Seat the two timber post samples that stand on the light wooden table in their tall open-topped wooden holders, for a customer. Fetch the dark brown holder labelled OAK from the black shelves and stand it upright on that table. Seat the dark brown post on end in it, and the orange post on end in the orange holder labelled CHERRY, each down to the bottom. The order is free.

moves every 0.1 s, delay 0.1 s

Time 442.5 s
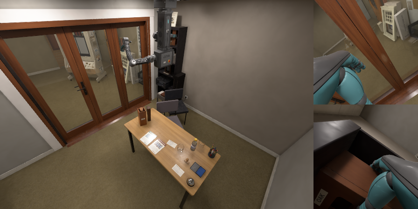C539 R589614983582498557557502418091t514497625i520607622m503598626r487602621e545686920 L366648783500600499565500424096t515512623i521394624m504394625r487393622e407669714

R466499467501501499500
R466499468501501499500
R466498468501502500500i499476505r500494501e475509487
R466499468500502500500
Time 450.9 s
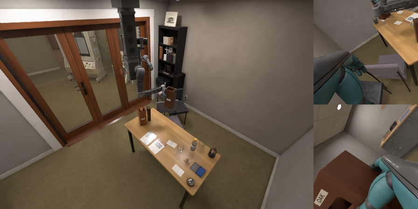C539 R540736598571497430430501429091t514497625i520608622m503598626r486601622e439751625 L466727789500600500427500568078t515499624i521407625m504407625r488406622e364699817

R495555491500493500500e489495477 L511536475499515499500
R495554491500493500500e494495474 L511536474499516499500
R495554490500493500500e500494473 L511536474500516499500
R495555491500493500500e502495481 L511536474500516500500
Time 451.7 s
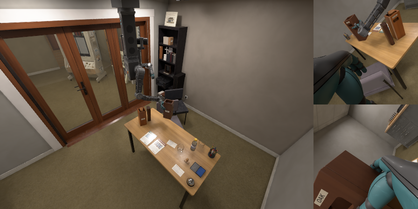C539 R535783592583497444444500417091t514497625i520608622m503598626r486601622e436748611 L475757769500600500464500593078t515499624i521407625m504407625r488406622e383718812

R498551496500497500500e521505514 L510535475500516500500
R499549498e525505519 L511533477500514500500
R500541499e527504520 L509527481500511500500
R500533500501500501500e525502518 L506520486500509499500
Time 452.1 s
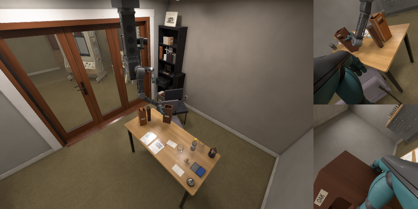C539 R535804590586496448448499414091t514497625i520608622m503598626r486601622e446749616 L479772758500600500485500599078t515499624i521407625m504407625r488406622e394727805

R500518500 L503511492
R500506499
L500500499500500500500
hold
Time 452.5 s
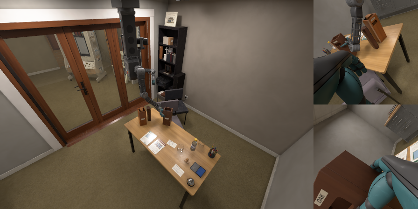C539 R534813590586498449448499414091t514497625i520608622m503598626r486601622e453750621 L481777755500600500493500600078t515499624i521407625m504407625r488406622e397730803

hold
R501501500
R501504499
R501505500
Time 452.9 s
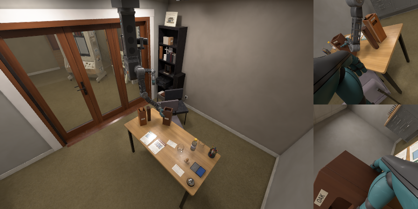C539 R534814590586498448448499414091t514497625i520608622m503598626r486601622e453750621 L481777755500600500493500600078t515499624i521407625m504407625r488406622e397730803

R500505500500500499500
R500505500
R500505499
R500505499
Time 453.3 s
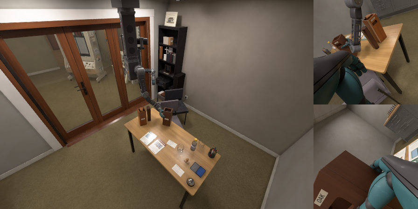C539 R534816590586498448448500414091t514497625i520608622m503598626r486601622e456750623 L481777755500600500493500600078t515499624i521407625m504407625r488406622e397729803

R500505499
R501505500
R501505500
R500505500
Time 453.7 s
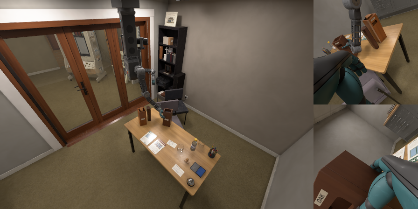C539 R534819590586498449449500414091t514496625i520608622m503598626r486601622e459750625 L481777755500600500493500600078t515499624i521407625m504407625r488406622e397729803

R500505499
R500499500
hold
hold
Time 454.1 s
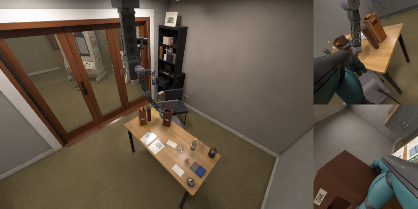C539 R534820590586498449449500414091t515497625i521608622m504598626r487601622e462749627 L481777755500600500493500600078t515499624i521407625m504407625r488406622e397729803

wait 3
Rt503541500i499483505m501482500r500494501
Rt501518502i500492502m501492500r500497501
R500500499t500499500i500499500m500501500r500501500
Rt500498500i500502499m500503500r500503500
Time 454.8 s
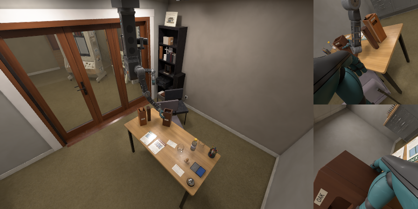C539 R534820590586498448448500414092t515496625i520609622m503598626r486601622e461750627 L481777755500600500493500600078t515499624i521407625m504407625r488406622e397729803

Rt500497499i500505497m500505500r500503500
Rt500490496i500514490m500518493r501510496
Rt500479488i500517486m501522488r501521488
Rt501475483i501516487m501515491r502520487
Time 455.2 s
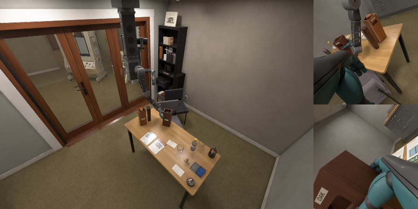C539 R534820590586497448448500414096t515488623i520615618m503606625r486608620e461750627 L481777755500600500493500600078t515499624i521407625m504407625r488406622e397729803

Rt502479484i501508494m500510493r501512492
Rt497490491i500499502m500504497r500502498
Rt497502502i500494506
Rt497506506
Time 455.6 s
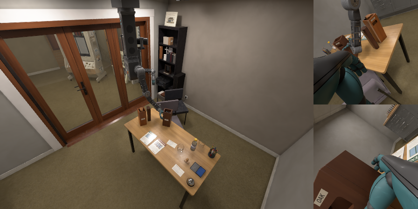C539 R534820590586497448448500414096t516463606i521629607m504624614r488626609e461750627 L481777755500600500493500600078t515499624i521407625m504407625r488406622e397729803

Rt501505505i500497503
Rt502503502
hold
hold
R491492507
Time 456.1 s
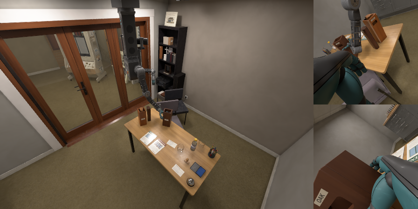C539 R534820590586497448448500414096t515469611i521624612m504624613r487625609e461750627 L481777755500600500493500600078t515499624i521407625m504407625r488406622e397729803

R480484513500500501500
R471479517
R473474517
R479465515
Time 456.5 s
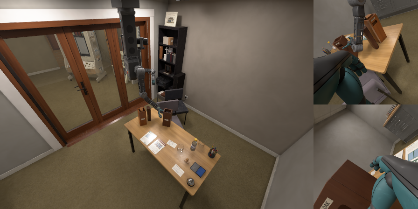C539 R527815594586498448448500414096t515469611i521624612m504624613r487625609e447751622 L481777754500600500493500600078t515499624i521407625m504407625r488406622e397730803

R483456511e459492479
R487450508e463489478
R488448507e467488480
R488448507e471488483
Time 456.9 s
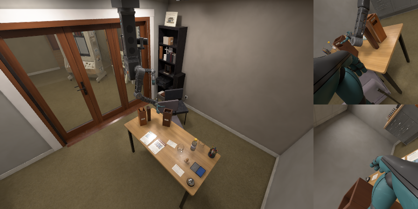C539 R520798599586499448448500414096t515469611i521624612m504624613r487625609e430748614 L481777754500600500493500600078t515499624i521407625m504407625r488406622e397730803

R489447507e474488485
R490447507e477488487
R490450507e480488488
R491458506e485490490
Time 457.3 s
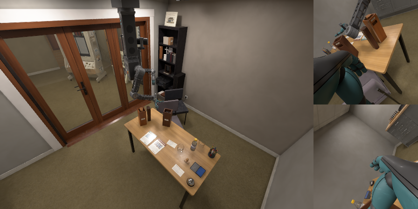C539 R516777601586499448448500414096t515469611i521624612m504624613r487625609e419743608 L481777755500600500493500600078t515499624i521407625m504407625r488406622e397730803

R493468504
R496482502
hold
R500500500500500500500
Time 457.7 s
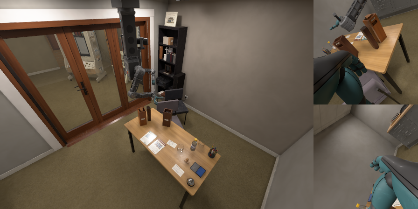C539 R513763603586498448448500414096t515469611i521624612m504624613r487625609e414739605 L481777755500600500493500600078t515499624i521407625m504407625r488406622e397729803

hold
R500500500
hold
B499500496
B498500489
B496499480
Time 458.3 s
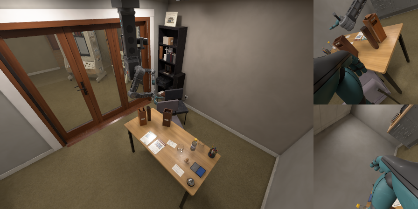C539 R512763603585498448448500415096t515469611i521624612m504624613r487625609e414739605 L481777754500600500493500600078t515499624i521407625m504407625r488406622e398729803

B495498471
B493497463
B492497455
B490496448
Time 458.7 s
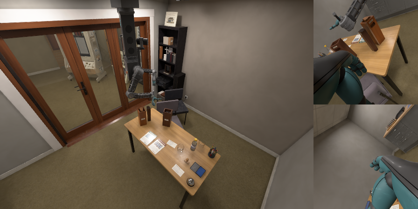C539 R504763594581498442442500419096t515469611i521624612m504624613r487625609e406739603 L485777747500600500501500600078t515499624i521407625m504407625r488406622e405729802

B489495442
B488493436
B487492430
B486491424
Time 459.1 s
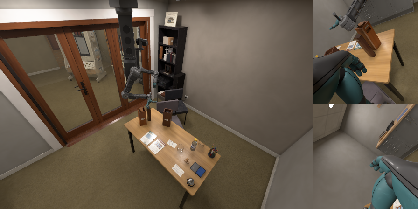C539 R484763576571499429429500429096t515469611i521624612m504624613r487625609e389739601 L490777731500600500517500599078t515499624i521407625m504407625r488406622e420729798

B485490420
B485488417
B486486415
B486485414
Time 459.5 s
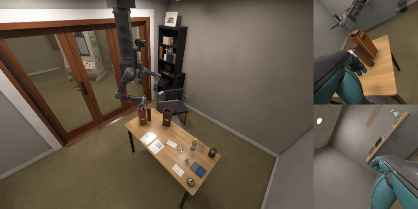C539 R453763556553499415415500447096t515469611i521624612m504624613r487625609e366739602 L494777706500600500539500592078t515499624i521407625m504407625r488406622e441729786

B487485413
B488484413
B489483413
B490483415
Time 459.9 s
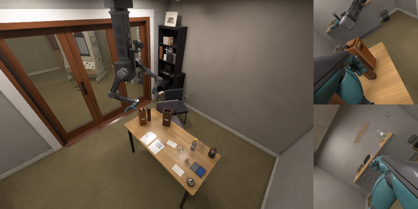C539 R416763541531499405405500469096t515469611i521624612m504624613r487625609e343739607 L492777676500600500561500580078t515499624i521407625m504407625r488406622e461730767

B492483418
B493484421
B494485426
B496486431
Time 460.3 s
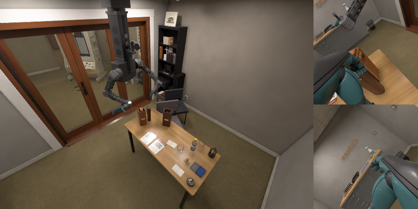C539 R379763534507498400400500493096t515469611i521624612m504624613r487625609e323739616 L485777647500600500578500563078t515499624i521407625m504407625r488406622e476729743

R501500500 B498487436
B498488442
B498490449
B499491457
